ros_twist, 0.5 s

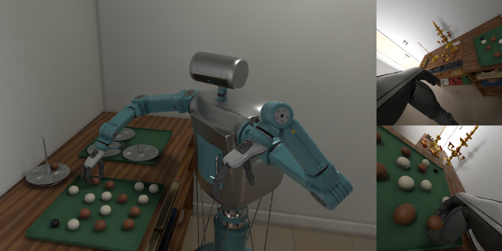R 567 -281 30, 0 0 -100, 94 35 0, 37, tips 15 19 124, 21 72 125, 4 70 125. L 358 440 345, 0 0 -100, -100 0 0, 96, tips 15 12 123, 21 -106 124, 4 -106 125. Base. Camera 856 1058 841, -46 -80 -38, -87 49 2

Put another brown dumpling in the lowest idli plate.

right_twist: {linear: {x: 0.012, y: -0.065, z: 0.134}, angular: {x: 0.00, y: 0.00, z: -0.08}}
right_gripper: {position: 0.020}
right_thumb: {thumb_x: 0.000, thumb_y: 0.006, thumb_z: 0.000}
right_index: {index_x: 0.000, index_y: -0.004, index_z: 0.000}
right_middle: {middle_x: 0.000, middle_y: -0.004, middle_z: 0.000}
left_twist: {linear: {x: 0.000, y: 0.000, z: 0.000}, angular: {x: 0.00, y: 0.00, z: 0.00}}
left_gripper: {position: 0.096}
left_thumb: {thumb_x: 0.000, thumb_y: 0.000, thumb_z: 0.000}
left_index: {index_x: 0.000, index_y: 0.000, index_z: 0.000}
left_middle: {middle_x: 0.000, middle_y: 0.000, middle_z: 0.000}
cmd_vel: {linear: {x: 0.000, y: 0.000}, angular: {z: 0.000}}
